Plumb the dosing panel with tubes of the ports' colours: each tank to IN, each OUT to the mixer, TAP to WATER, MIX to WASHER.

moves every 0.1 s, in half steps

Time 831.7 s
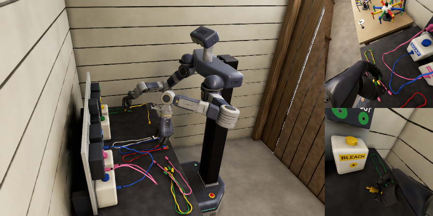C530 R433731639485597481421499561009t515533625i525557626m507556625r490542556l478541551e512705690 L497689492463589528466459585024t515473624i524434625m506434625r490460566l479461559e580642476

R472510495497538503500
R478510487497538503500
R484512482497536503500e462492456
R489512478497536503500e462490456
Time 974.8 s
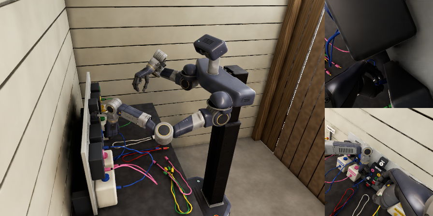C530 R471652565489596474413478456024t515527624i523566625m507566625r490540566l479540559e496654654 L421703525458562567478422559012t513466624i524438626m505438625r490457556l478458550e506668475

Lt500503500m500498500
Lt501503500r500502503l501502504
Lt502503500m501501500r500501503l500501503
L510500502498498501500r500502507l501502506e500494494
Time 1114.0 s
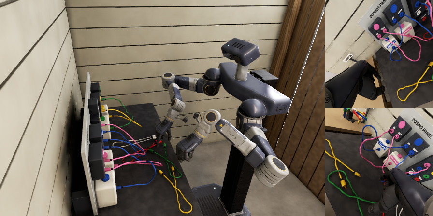C530 R505717519500600500423500436053t515499625i515590626m506544575r490540566l479539560e515658614 L529679445502599490596501529010t515471624i515436625m506456575r490460566l479461559e605656406

R493526477500464500500t500504499i500499497e500508500 L497404481505512506500t500501500
R495526475500464500500t500504499i500497495e497502497 L505406478508518509500
R498524473500464500500t500505495i500496492e494498487 L511410472509522511500
R501524473498464501500t500505493i500496492e494500487 L518420469510524512500t500501500
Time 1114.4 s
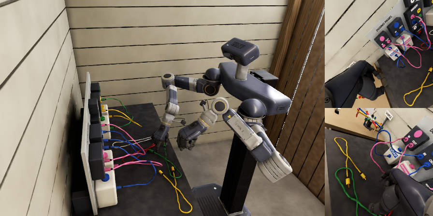C530 R504723514500600500440500420047t515504624i515587622m506544575r490540566l479539560e515659613 L528661441496600494598505519011t515472624i515435625m506456575r490460566l479461559e608652406

R502522475498464501500t500504493i500496492 L524444469513526512500
R503520473500464500500t500505492i500495493 L528466468513528512500i500499500
R506518474500464500500t500505491i501495492 L529492470515530511500
R509516474500464500500t500505492i501496495 L528512474515530511500
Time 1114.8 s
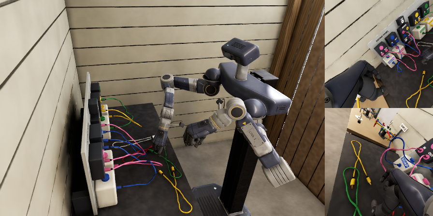C530 R504728507500600500468500405035t516512613i516580611m506544575r490540566l479539560e513659608 L534650433486599508599514497012t515472624i516434625m506456575r490460566l479461559e613661406

R513514475498464501500t500505494i500496497 L524524479513526510500
R516512476497464500500t500504496i500496499e494514474 L520528486512524508500
R517510477500464500500t501505498i501495500e494514474 L513522491510518505500
R520508477500464500500t501505499i501495500e495522473 L507514496505510503500
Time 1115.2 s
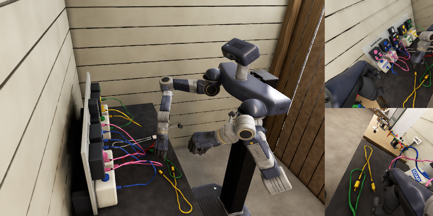C530 R507731501500600500495500400027t516518606i516575608m506544575r490540566l479539560e511661603 L537656430482596520596521481012t515472624i516434625m506456575r490460566l479461559e616674409

R524508479500464500500t501505500i501495500e496524474 L503506500503504500500
R526508481498464501500i500495500
R526508481498462501500i500495500
R527508482500464500500t500502500i500497500
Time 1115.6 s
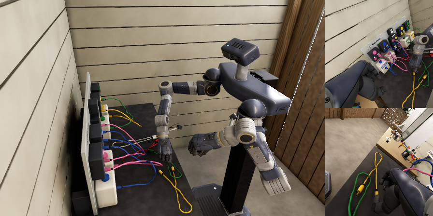C530 R512733497500600500519500402019t517522606i517569608m506544575r490540566l479539560e511667597 L538657429483596522595522479012t515472624i516434625m506456575r490460566l479461559e616676409

R530508482500464500500t500503500 L503498503
R530508482500464500500t500504500
R531510484500464500500t500500499i500498500r500500499e499512462
R531512487500464500500t501502499i501496499m500500498r500501498l500500499
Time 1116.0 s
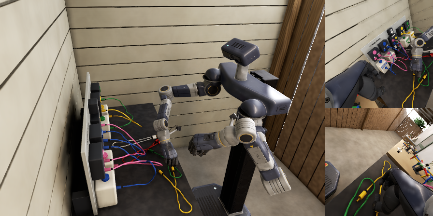C530 R519735492500600500548500412015t517526606i517567608m506543575r490540566l479539560e511672589 L538657429483596522595522480012t515472624i516434625m506456575r490460566l479461559e616676409

R531516487500464500500t501500500i500499500m500500499r500501500l500499500
R530518485500466500500t500504500i500497499m500500499r500500499l500500499
R525522486498472501500t500501501i500502501m500500501r500500501l500500501
R523524490498480501500i500502500
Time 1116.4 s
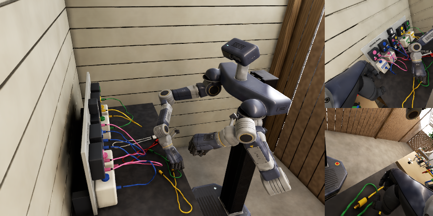C530 R524739489500600500567500426012t517527606i518564607m506543573r490540565l479539559e512676581 L538657429483596522595522480012t515472624i516434625m506456575r490460566l479461559e616675409

R518520493500490500500
R512514495
hold
hold
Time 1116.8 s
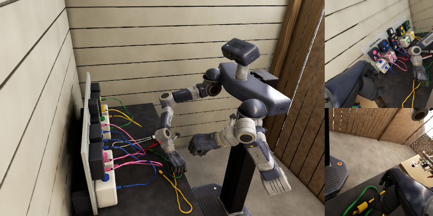C530 R527743487500600500572500430013t517527607i518567607m506543574r490540566l479539560e512678578 L538657429483596522595522480012t515472624i516434625m506456575r490460566l479461559e616675409

hold
R504508499i500499500
R509516495e501502486
R515526493
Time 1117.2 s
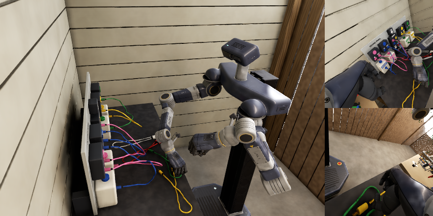C530 R528745486500600500572500430013t517527607i518566607m506543574r490540566l479539560e513678577 L538657429483596522595522480012t515472624i516434625m506456575r490460566l479461559e616676409

R515532490
R512530492
R506522498
R504520502
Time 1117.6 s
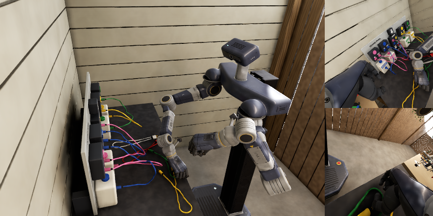C530 R530751484500600500572500430013t517527607i518566607m506543574r490540566l479539560e514682574 L538657429483596522595522480012t515472624i516434625m506456575r490460566l479461559e616675409

R503518503
R500514503
R500508503
R500506503t500501499
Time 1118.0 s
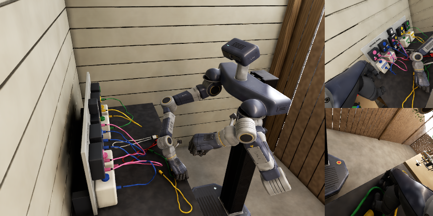C530 R530754484500600500572500430013t517527607i518566607m506543574r490540566l479539560e515683574 L538657429483596522595522480012t515472624i516434625m506456575r490460566l479461559e616675409

hold
R500504503500498500500t500501500
Rt500504500i500496500
Rt500505501i500496501
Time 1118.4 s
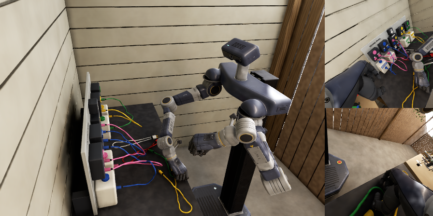C530 R530754484499600500572501431011t518528606i518565607m506543574r490540566l479539560e515683574 L538657429483596522595522480012t515472624i516434625m506456575r490460566l479461559e616676409

Rt500505500i500496501
Ri501496501
Ri501495500
Rt500502500
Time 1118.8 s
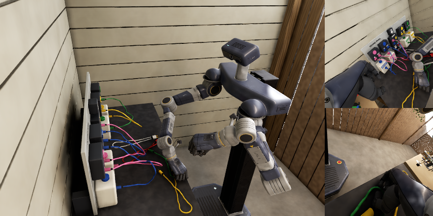C530 R530754484500600500572500431005t518532607i518561608m506543574r490540566l479539560e515683574 L538657429483596522595522480012t515472624i516434625m506456575r490460566l479461559e616676409

Rt500502500i500496501
R501502504t500503500i500496501
Rt500503500i500496501
Rt500503500i501495500
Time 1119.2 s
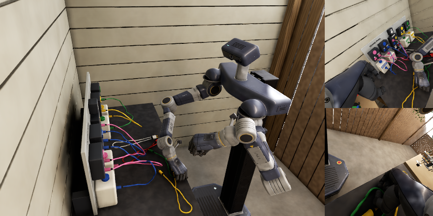C530 R531754484500600500572500431000t518535607i519556608m506543574r490540566l479539560e515683574 L538657429483596522595522480012t515472624i516434625m506456575r490460566l479461559e616676409

Rt500503500i501495500
Rt500503500
Rt499504499i500495499
Rt500501499i500499499
Rt500503498i500496498m500500499r500500499l500500499
Rt500505497i501495497m500500497r500500497l501500497
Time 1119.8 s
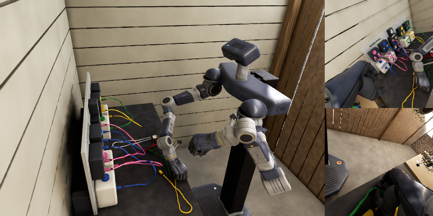C530 R531754484500600500572500431000t518537607i519554608m506544574r490540566l479539559e515683574 L538657429483596522595522480012t515472624i516434625m506456575r490460566l479461559e616675409

hold
Rm500500497r500500497l501500497
Rt500504498m500500497r500500497l500500497
Rm500500497
Rm500500497r500500497l500500498
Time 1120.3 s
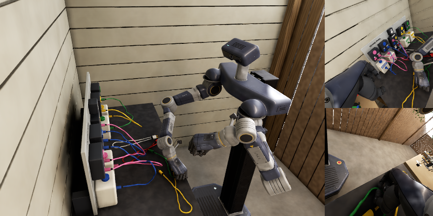C530 R531754484500600500572500431000t518537606i519554608m507544569r490540561l479539555e515683574 L538657429483596522595522480012t515472624i516434625m506456575r490460566l479461559e616675409

Rm500500497r500500497l500501498
Rm500500497
Rr500501498
Rm500501498l500501499
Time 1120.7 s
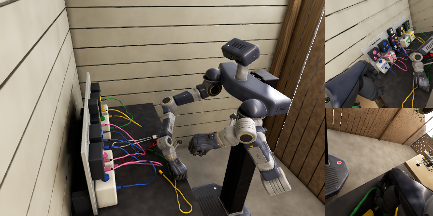C530 R531754484500600500572500431000t518537606i519554608m507544566r490540558l479540553e515683574 L538657429483596522595522480012t515472624i516434625m506456575r490460566l479461559e616675409

Rr499501499e510520505
Rr499501499e515532505
R498502504501502502500
R500498506
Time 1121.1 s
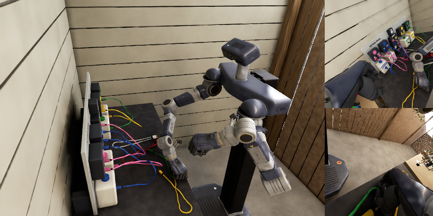C530 R530754484500600500572500430000t518537606i519554608m507545565r490542557l478541552e517687574 L538657429483596522595522480012t515472624i516434625m506456575r490460566l479461559e616675409

R500492506500504500500r500501500
R500484506500506500500
R497474505498508501500
R498468507498510501500
